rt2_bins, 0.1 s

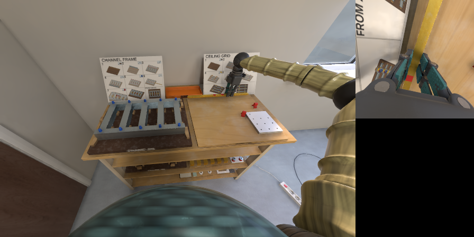R 875 -381 55, 0 0 -100, -100 -8 0, 20. Base. Head 0 46. Camera 132 -1 553, 70 0 -72, 0 -100 0

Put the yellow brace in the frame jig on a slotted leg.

0 110 132 131 128 128 128 254 128 128 128 128 128
